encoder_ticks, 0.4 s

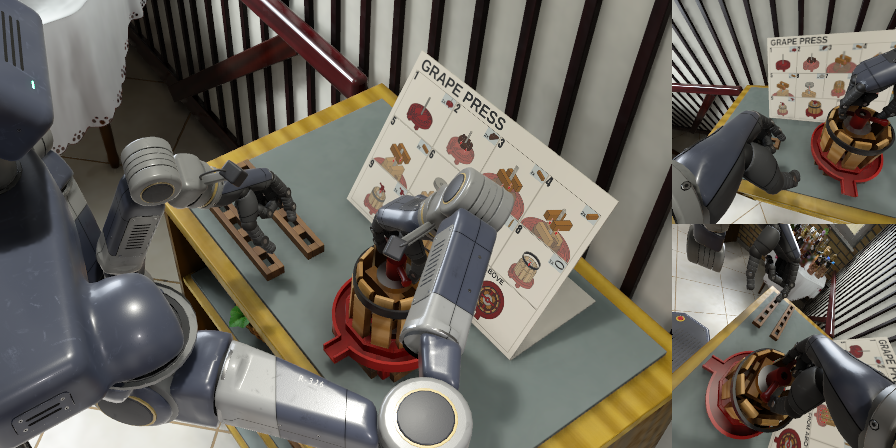R joints 46 90 -84 82 120 -75 -59, 487 -141 192, 0 -1 -100, -3 100 -1, 35, tips 15 12 124, 15 82 125, 6 44 74, -10 41 66, -21 39 60. L joints -57 27 6 130 -39 -115 60, 374 -3 206, 25 -43 -87, -87 -50 0, 33, tips 15 -14 124, 15 -80 125, 6 -44 74, -9 -40 66, -21 -39 59. Torso joints 601. Base. Camera -27 -725 1143, 38 55 -75, 82 -57 0
2576,3078,1088,2982,3417,1189,1379,35,15,12,124,15,82,125,6,44,74,-10,41,66,-21,39,60,1399,2356,2121,3528,1603,738,2732,33,15,-14,124,15,-80,125,6,-44,74,-9,-40,66,-21,-39,59,601,0,0,2048

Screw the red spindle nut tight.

2655,3123,1048,3125,3325,1381,1700,36,15,12,125,15,82,125,6,44,74,-10,41,66,-21,39,60,1400,2358,2122,3527,1603,737,2730,33,15,-14,124,15,-80,125,6,-44,74,-10,-40,65,-21,-39,59,600,0,0,2048
